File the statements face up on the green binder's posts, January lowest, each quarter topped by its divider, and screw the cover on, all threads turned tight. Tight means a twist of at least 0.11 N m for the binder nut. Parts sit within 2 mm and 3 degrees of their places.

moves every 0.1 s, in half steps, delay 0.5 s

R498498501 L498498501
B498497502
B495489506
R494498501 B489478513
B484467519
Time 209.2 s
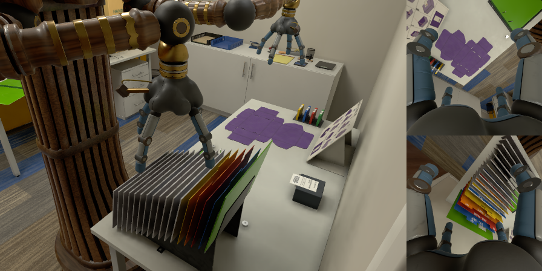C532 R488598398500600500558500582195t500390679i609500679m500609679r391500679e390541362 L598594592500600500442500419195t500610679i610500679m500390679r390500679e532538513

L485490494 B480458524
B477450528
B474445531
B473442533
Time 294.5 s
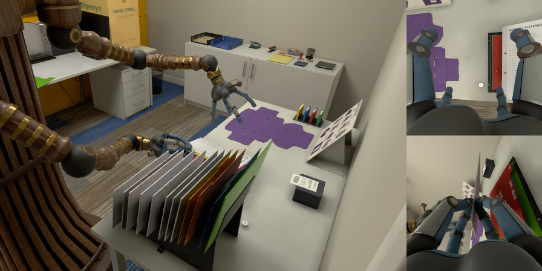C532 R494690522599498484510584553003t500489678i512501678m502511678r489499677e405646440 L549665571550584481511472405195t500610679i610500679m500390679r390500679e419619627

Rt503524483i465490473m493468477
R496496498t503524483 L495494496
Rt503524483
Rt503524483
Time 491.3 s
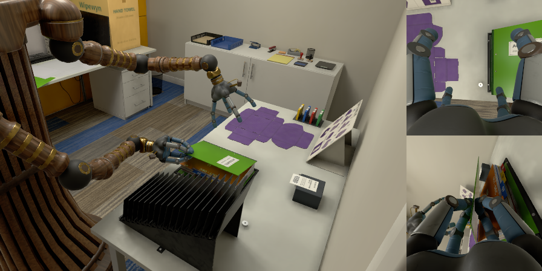C532 R496694524597499477513585551002t500489677i511500677m502510677r490499677e397666444 L549664570550584481511472405195t500610679i610500679m500390679r390500679e421625629

Rt502522484
Rt502522484
Rt502522484
R495498498t503522484i468491475
Rt503522484m490469476
Rt503522484
Rt503522484
Rt502518488i473496481m495474482r524505484 Lt500497500i498500500m500502500r502500500
Rt501507496i489497494m497490494r509503495 Lt500491500i492500500m500508500r508500500
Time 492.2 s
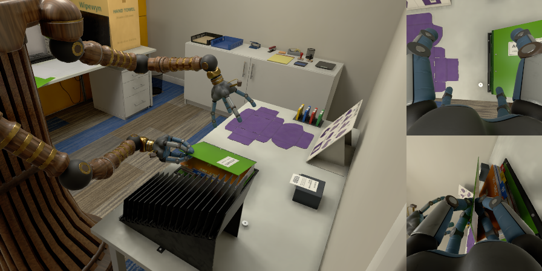C532 R496694524597500477512586549002t500489677i511500677m502510677r490499677e397666444 L549664571550584481511472405195t500610679i610500679m500390679r390500679e421625629

Rt500499500i501500500m500501500r499500500 Lt500488500i488500500m500512500r512500500
R497498499500500500500t500499500m500501500 Lt500490500i489500500m500511500r511500500
Rt500499499i501500499m500501499r499500499 Lt500493500i489500500m500511500r511500500
Rt500499499i501499499m499501499r498500499 Lt500495500i489500500m500511500r511500500
Rt500495499i504499499m499505499r494500499 Lt500495500i489500500m500511500r511500500
Rt500490501i509499500m498510500r491501501 Lt500494500i489500500m500511500r511500500
Ri511499501m498512501r491501502 Lt500492500i496500500m500504500r504500500
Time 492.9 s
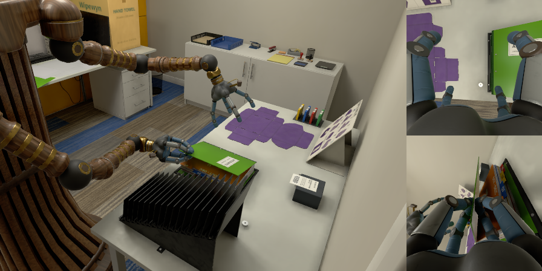C532 R496694524597500477512586549006t500487678i513501678m502512678r488499678e397666444 L549664571550584481511472405179t500599679i599500679m500401679r401500679e421625629

Rt500496501i510499501m498511501 Lt500492500i496500500m500504500r504500500
Ri507499501m498507502 Lt500497500i499500500m500501500r501500500
Rm499502501 Lt500498501i488500500m500512500r512500500
Ri500499500r499500500 Lt500501500i499500500m500501500r501500500
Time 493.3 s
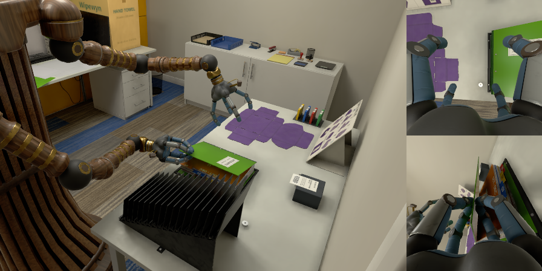C532 R496694524597500477512586549013t500483677i516501677m502516677r485499677e397666444 L549664570550584481511472405158t500591679i586500679m500414679r414500679e421625629

Ri496500500m500499501 Lt500498500i499500500m500501500r501500500
Rm500498501 Lt500496500i504500500m500496500r496500500
Ri496500500 Lt500496500
Ri497500500m500497500
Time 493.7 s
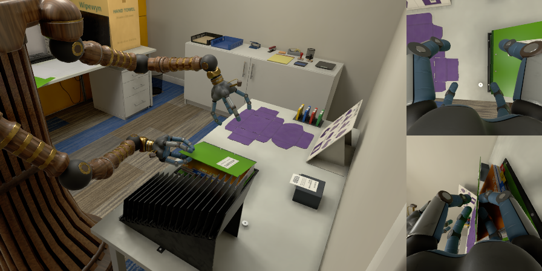C532 R496694524597500477512586549031t500477678i528500679m500527678r477500679e397666444 L549664570550584481511472405146t500584679i581500679m500419679r419500679e421625629

R491502500503494510500i497500499m500498499
R483504503507488521500i497500499m500498499
R480504502509486525500
R481506504510486526500
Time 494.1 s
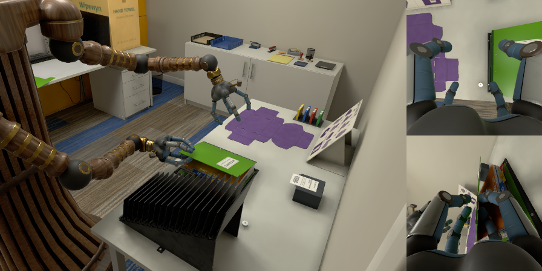C532 R496694524597500477512586549030t500477678i526500679m500527680r477500679e397666444 L549665571550584481511472405140t500581679i579500679m500421679r421500679e421625629

R481508506510484526500e497506463
R482506505512484525500
R481506504510486526500
R481506504510486526500
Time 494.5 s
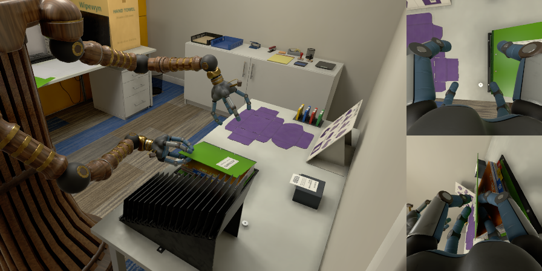C532 R494696525598511483500585553028t500477678i524500679m500524679r477500679e396668437 L549665571550584481511472405140t500580679i580500679m500420679r420500679e421625629

R481506504510486526500
R484506504509486525500
R493502504507490517500
R505498504
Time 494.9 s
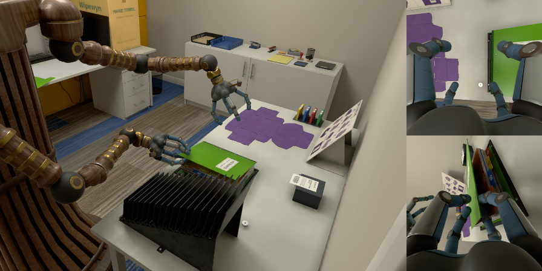C532 R490699527595531496477578558028t500477678i524500679m500524679r477500679e394670429 L549664571550584481511472405140t500580679i580500679m500420679r420500679e421625629

Ri499499500
R496498498
R467498478
R436496456
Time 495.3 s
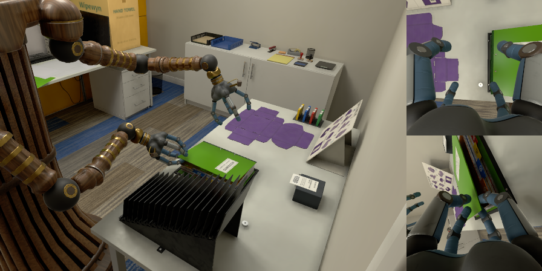C532 R487701528587548508457568560028t500477678i523500679m500524679r477500679e393671423 L549664570550584481511472405140t500580679i580500679m500420679r420500679e421625629

R439486457
R462476473i500500499
R481472488i501500500
R493474495
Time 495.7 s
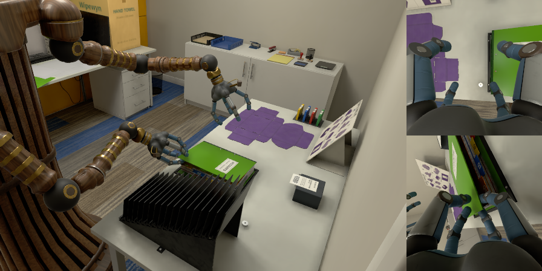C532 R487701528587549509456567560028t500477678i523500679m500524679r477500679e391672422 L549665571550584481511472405140t500580679i580500679m500420679r420500679e421625629

R499482498
R499492498
hold
hold
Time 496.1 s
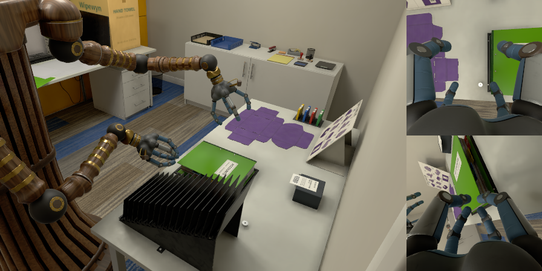C532 R476697521587549509456567560028t500477678i523499678m500524679r477500679e385676416 L548664570550584481511472405140t500580679i580500679m500420679r420500679e421625629

R505504520
R513512543
R520518560
R522520568
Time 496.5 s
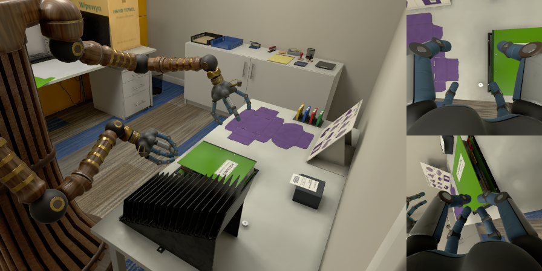C532 R476695521587549509456567560028t500477678i523499679m500524679r477500679e385676416 L549665571550584481511472405140t500580679i580500679m500420679r420500679e421625629

R523520570
R522518568e537468564
R522516559
R520514544
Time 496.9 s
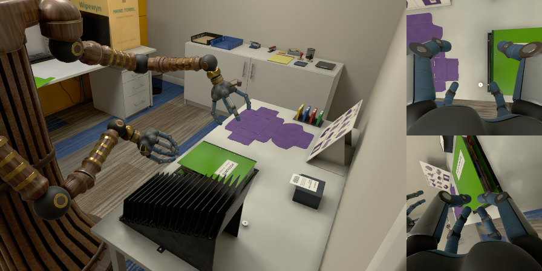C532 R478697527587549508456567560028t500477678i523499679m500524679r477500679e390674423 L549664570550584481511472405140t500580679i580500679m500420679r420500679e421625629

R518512524
R518508511
R512502500
R503498498
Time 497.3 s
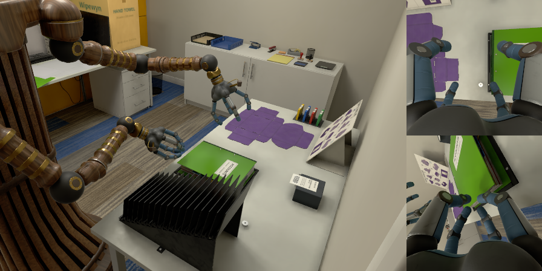C532 R484701542587549508456567560028t500477678i523499679m500524679r477500679e397668437 L549664571550584481511472405140t500580679i580500679m500420679r420500679e421625629

R502498496
R502498496
hold
hold
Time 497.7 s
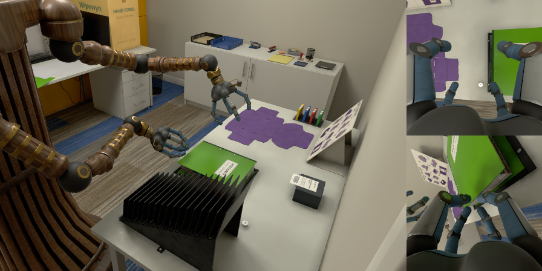C532 R489704547587549508456567560028t500477678i523499679m500524679r477500679e399665441 L549664571550584481511472405140t500580679i580500679m500420679r420500679e421625629

Ri501501500
hold
R496496498 L496498498t500497500i498500500m500502500r502500500
R488486500499498498500 L496504493501500502500t500492500i492500500m500508500r508500500
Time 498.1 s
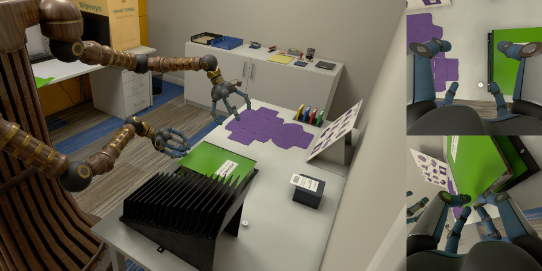C532 R489704547587549509456567560028t500477678i523500679m500524679r477500679e399665441 L549664571550584481511472405140t500580679i580500679m500420679r420500679e421625629

R485470502497496495500 L494508490501498506500t500489500i489500500m500511500r511500500
R489442493492492486500 L495512487502498508500t500490500i488500500m500512500r512500500
R496418481488486479500 L495512487502500508500t500490500i488500500m500512500r512500500
R498412471486482476500 L494512485500500509500t500489500i488500500m500512500r512500500
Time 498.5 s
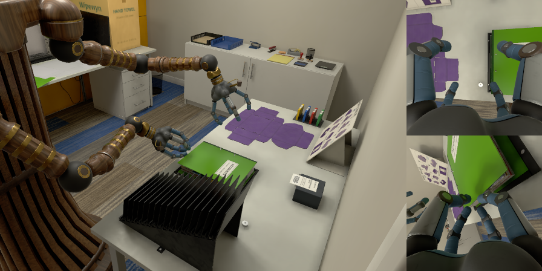C532 R489704547587549509456567560028t500477678i524500679m500524679r477500679e399665441 L549665570550584481511472405139t500579679i579500679m500421679r421500679e421625629

R496416465482482473500e521484440 L494510485500500509500t500488500i488500500m500512500r512500500
R494422462481480474500 L495512487502500508500t500488500i487500500m500513500r513500500
R493426460481480474500 L495512487502500508500t500487500i487500500m500513500r513500500e520490491
R489428453481480474500 L495512487502500508500t500487500i487500500m500513500r513500500
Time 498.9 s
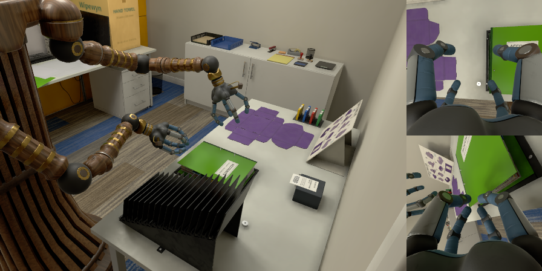C532 R488692546590542512459574553028t500477678i524501679m500524679r477500679e400665435 L548668568546587482513474404112t500566679i566500679m500434679r434500679e424625627

R487428448479480475500 L493510488502500508500t500487500i487500500m500513500r513500500
R485428444479480475500 L492512486502500508500t500487500i487500500m500513500r513500500
R484430440479482475500 L495512487502500508500t500487499i487500499m500513499r513500499
R484432435477482476500 L496512489502500508500t500487499i486500499m500514499r514500499
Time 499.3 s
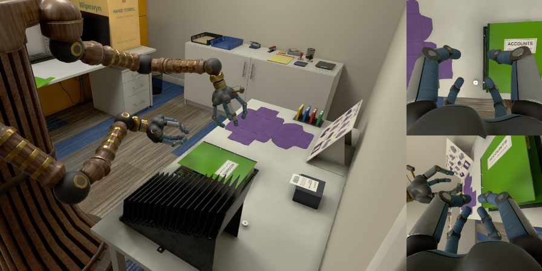C532 R487675538594526521467587536028t500477678i524501679m500524679r477500679e404662420 L547671565540590483515475404081t500550679i551500679m500449679r449500679e428624625

R482432432478480478500 L495512487500500509500t500497499i495500498m500505498r505500498
R480432428478480478500e508420392 L494512485500500509500t500490495i485500493m500515493r515500493
R478432425476480479500 L495510487502500508500t500497500i497500500m500503500r503500500
R478434421475480480500 L493510488501500506500t500496499i493500498m500507498r507500498
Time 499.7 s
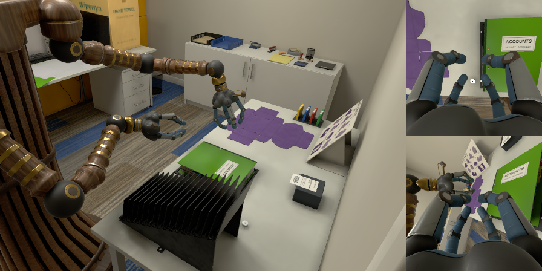C532 R484659526594513532480596518028t500477678i524501679m500524679r477500679e406654400 L546674563534593484516478404049t500533679i535500679m500465679r465500679e431623623

R476436417475482480500 L493512488501500506500t500490495i485500492m500515492r515500492
R475436415473482481500 L495512487502500508500t500501501i502500502m500498502r498500502
R472438415472480484500 L495512487502500508500t500498499i497500499m500503499r503500499
R471442413471480485500 L495512487502500508500t500507504i510500506m500490506r490500506
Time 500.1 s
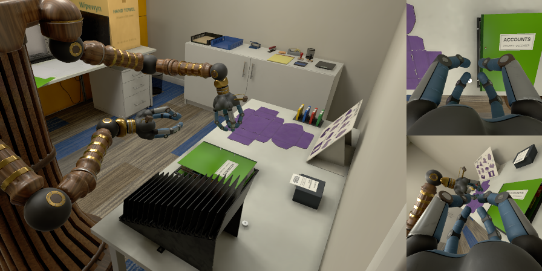C532 R480644511590505544496600499028t500477678i524501679m500524679r477500679e407638377 L545678560528595485517480404025t500523676i522500675m500478675r478500675e434622621

R471444413472480486500 L495512487500500509500t500499500i498500500m500502500r502500500e521494484
R471446413470480487500 L495512487500500509500t500492496i488500494m500512494r512500494e522492483
R471448413470480487500 L495512487502500508500t500501501i501500501m500499501r499500501
R470450416469480490500 L493512488502500508500t500506503i508500504m500492504r492500504
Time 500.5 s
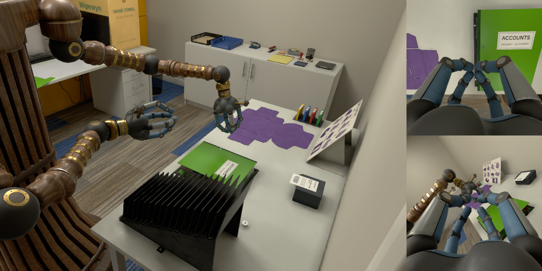C532 R474631494583503556511597479028t500477678i524501679m500524679r477500679e401614352 L544681557523596486518482403019t500520676i518500675m500482675r482500675e437622618

R470452416470480492500 L493512488502500508500
R471456417470480492500 L495512487502500508500t500503502
R470460418468480493500 L495512487502500508500
R471462420468480493500 L495512487501500506500
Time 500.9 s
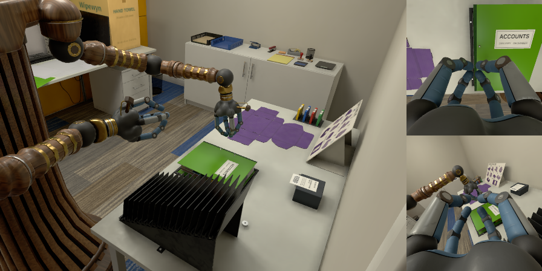C532 R468620475575508566525588460028t500477678i524501679m500524679r477500679e385583334 L544684555516598487520484403011t500517674i513500673m500487673r487500673e441621615

R472464422468480493500 L495514487501500506500
R472468422468480493500 L495514487502500508500
R472470422469480494500 L494512485502500508500
R470472423469480494500 L495512487502500508500
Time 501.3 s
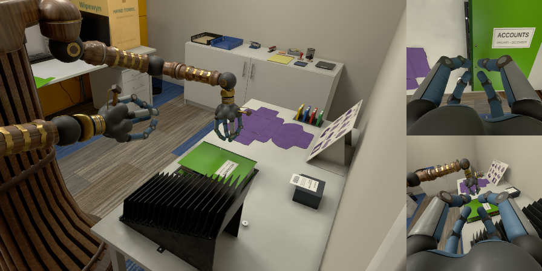C532 R461611458566521573537575445028t500477678i524501679m500524679r477500679e362559325 L543688552510599489521487403028t500524679i524500678m500476678r476500678e444621612

R471474424469480494500 L496512489502500508500
R470478427469480494500e448498497 L495512487502500508500
R468484428469480494500e457494501 L495514487500498509500
R462492425470480496500e457498501 L496516489499498507500
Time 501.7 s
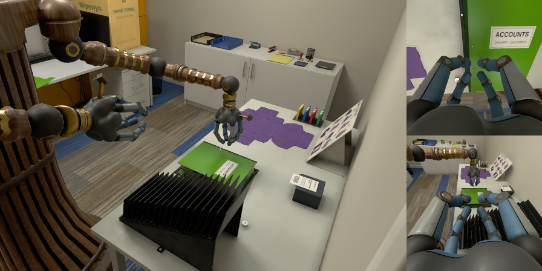C532 R455605441556536575549559435028t500477678i524501679m500524679r476500679e340551321 L542691549504599490521489403028t500524679i524500678m500476678r476500678e447622608

R459502424472482500500 L495518491500500504500
R461516439482488501500 L495524496e510504485
R469526462 L499530498501500502500
R483520482498498501500 L500526500
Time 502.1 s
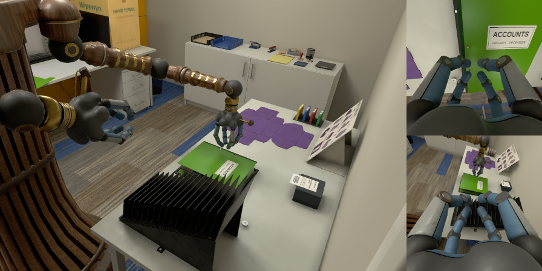C532 R448602425547551572561540432028t500477678i524501679m500524679r476500679e326550320 L541695547497600491522492403028t500524679i524500678m500476678r476500678e451622603

R494506494498500501500 L497520499
L497514502
L497510502
hold
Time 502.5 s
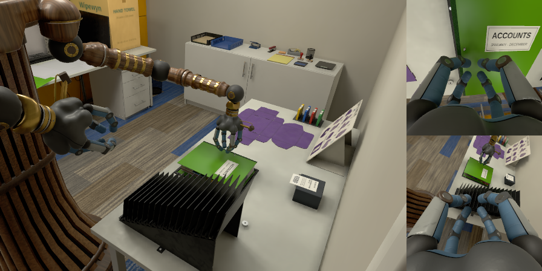C532 R439606412541560569567531433028t500477678i524501679m500524679r476500679e316553320 L540700546494599491523492403028t500524679i524500678m500476678r476500678e452624601

hold
hold
Li501500501m500499501
hold
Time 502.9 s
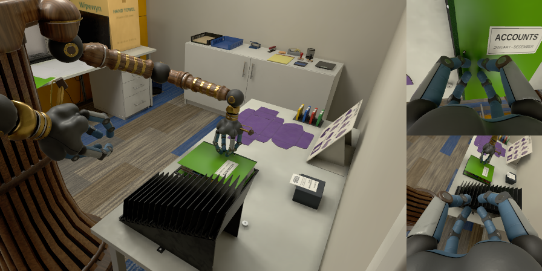C532 R439607411541561568567531432028t500477678i524501679m500524679r477500679e315553320 L540704545494599491523493403028t500524679i524500678m500476678r476500678e452625600

R498500501
L498500501
Li502500501
Lm500498501
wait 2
L498482501
L498468504i503500501
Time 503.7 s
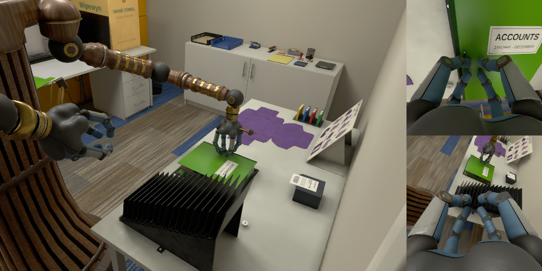C532 R439607411541561568567531432028t500477678i524501679m500524679r477500679e315553320 L540704545494599491523493403028t500524679i523500679m500477679r476500678e452625600

R497498502 L498466524i501500500
L496474550498500501500i499500500m500500499e492482523
L491480574497500502500i499500499m500501499e482484533
L484484590497500502500e473492538
L479490592495500503500e467496539
L476494592495500503500
L470500588497500502500
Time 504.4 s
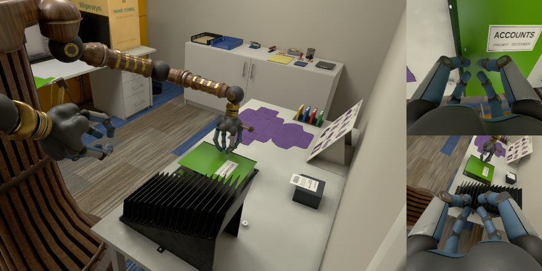C532 R439607411541561568567531432028t500477678i524501679m500524679r477500679e315553320 L540699549494599491523493403030t500524679i526500679m500475680r476500678e450623604

L466506582497500502500
L467512563
L474514543499500503500e479504516
L484508521e495496507
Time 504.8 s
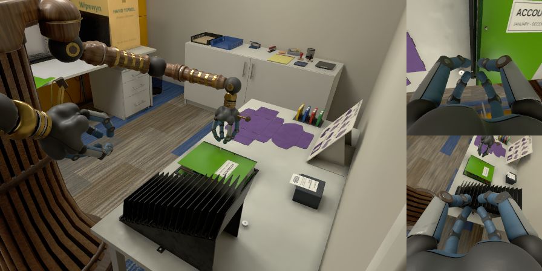C532 R439607412541561568567531432028t500477678i524501679m500524679r477500679e315552320 L537696568493599488523490403029t500524679i524500679m500476679r476500678e443622613

hold
hold
hold
L495522496
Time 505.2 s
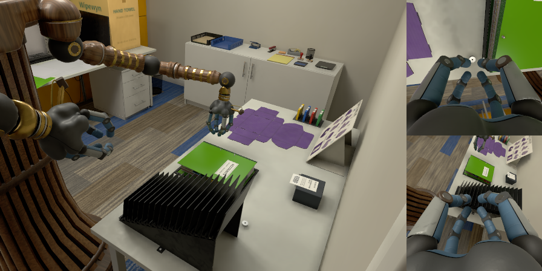C532 R439607412541561568567531432028t500477678i524501679m500524679r477500679e315553320 L530698584492599485523487403029t500524679i525500679m500476679r476500678e434624620

L493546492
L491560489
L493558488
L493546492e502518487
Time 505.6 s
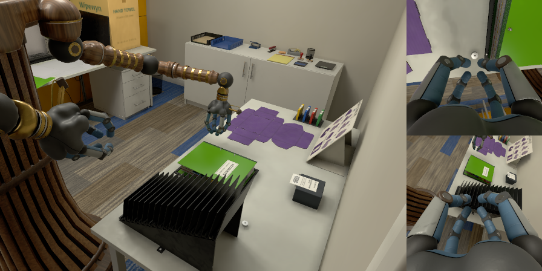C532 R439607411541561568567531432028t500477678i524501679m500524679r477500679e316553320 L529699586491598485523488403029t500524679i525500679m500476679r476500678e434623621

L494534494
L495526496
L496524498
L504512511
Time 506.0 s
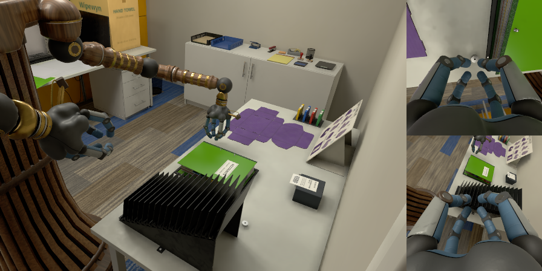C532 R439607412541561568567531432028t500477678i524501679m500524679r477500679e316553320 L528709584490598485523488403029t500524679i525500679m500476679r476500678e434630617

L513504523
L516498528
L514498524502500499500
L503498510507500496500
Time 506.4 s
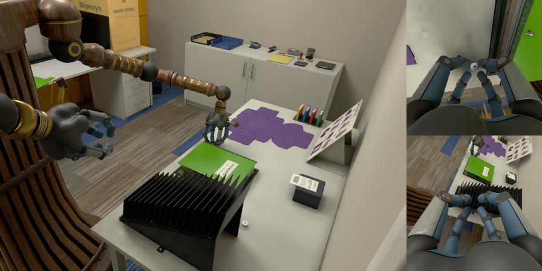C532 R439607412541561568567531432028t500477678i524501679m500524679r476500679e315553320 L528717583490598485523488403029t500524679i525500679m500476679r476500678e433632616

L494498494511500491500e490498510
L492500491516500488500e483498514
L494500494518500487500e488498511
L495502496514500492500
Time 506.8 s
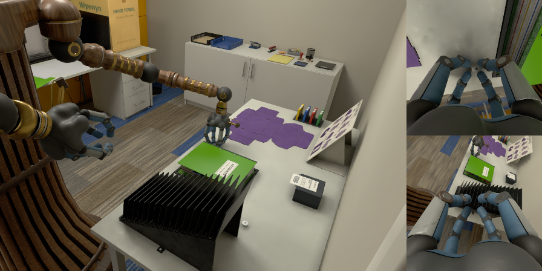C532 R439607412541561568567531432028t500477678i524501679m500524679r477500679e315553320 L531719588490598485523488403029t500524679i524500678m500476679r476500679e436631614

L497502499509500495500
L499502498
hold
hold
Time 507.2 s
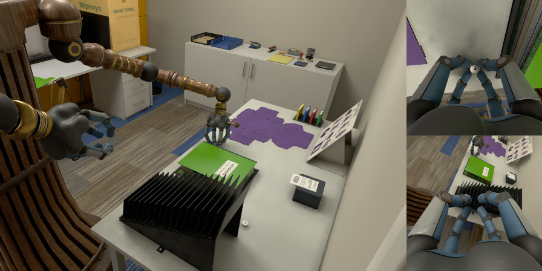C532 R439607412541561568567531432028t500477678i524501679m500524679r477500679e315553320 L531719587497600495522495403029t500524679i524500678m500476679r476500679e432631617

Lt500496500i496500500m500504500r504500500
hold
Lt500496500i496500500m500504500r504500500
Lt500501500i495500500m500499500r500500501
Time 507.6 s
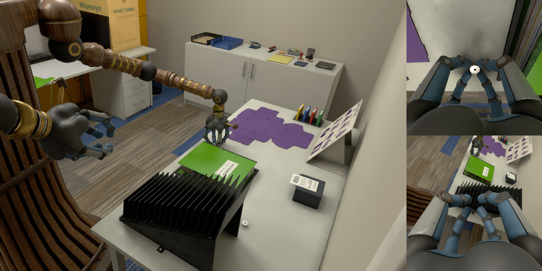C532 R439607411541561568567531432028t500477678i524501679m500524679r477500679e316553320 L530720587500600500522500403028t500524679i524500678m500476679r476500679e432631618

Lt500499499i498500499m500502499r502500499
Lt500496498i495500497m500507497r506500497
Lt500493497i492500495m500510495r510500495
Lm500509496r509500496
Lm500508496
hold
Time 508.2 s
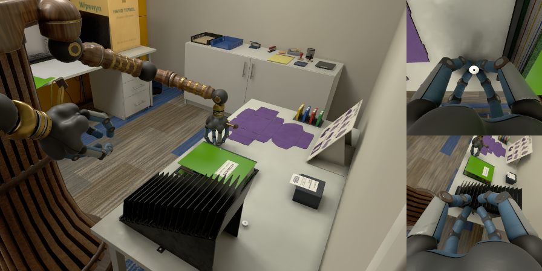C532 R439607411541561568567531432028t500477678i524501679m500524679r477500679e316553320 L531719587500600500522500403024t500521679i521500679m500478679r479500679e432631618

hold
L497484499
L500464496500498500500
L505442481500494500500
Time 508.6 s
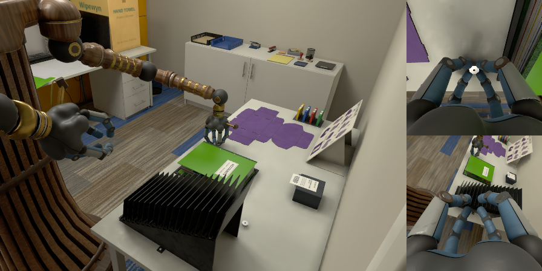C532 R439607411541561568567531432028t500477678i524501679m500524679r476500679e316553320 L530720587500600500522500403020t500520678i520500678m500480678r480500678e432631618

L507430464500488500500e521472497
L508430440500486500500e529472490
L505436424500484500500e533482481
L496456408500482500500e533496472
L490474405500484500500e529504470
